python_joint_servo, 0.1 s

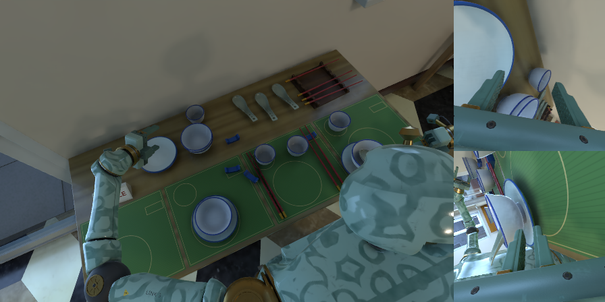R joints 144 132 -126 114 163 -106 36, 319 -391 41, 23 86 -45, -11 -44 -89, 13. L joints 95 63 -76 80 -75 51 32, 709 338 95, 58 -57 -58, 40 -42 81, 69. Torso joints 136. Base. Camera 213 209 784, 44 -10 -89, -40 -91 -9
right.servo_j([2.522, 2.306, -2.195, 1.995, 2.840, -1.846, 0.635])
right.gripper.move(0.013)
left.servo_j([1.654, 1.101, -1.333, 1.390, -1.317, 0.885, 0.554])
left.gripper.move(0.069)
torso.move(0.136)
base.move(0.000, 0.000, 0.000)

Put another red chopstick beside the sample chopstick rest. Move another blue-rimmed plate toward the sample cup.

right.servo_j([2.529, 2.307, -2.210, 1.997, 2.827, -1.836, 0.630])
right.gripper.move(0.017)
left.servo_j([1.641, 1.094, -1.331, 1.383, -1.308, 0.875, 0.547])
left.gripper.move(0.029)
